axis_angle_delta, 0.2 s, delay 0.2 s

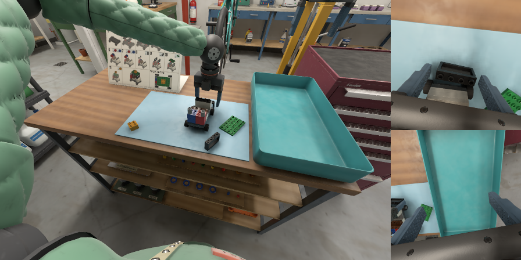R 735 -305 297, 0 0 -100, 0 -100 0, 110. L 679 15 42, 0 0 -100, -26 -97 0, 83. Camera 142 7 416, 69 8 -72, 11 -99 0

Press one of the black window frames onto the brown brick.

right position: 0.0 0.0 0.0
left position: 0.1 0.0 0.0; rotation: 0.63 0.77 -0.01 0.2; gripper: 4.1
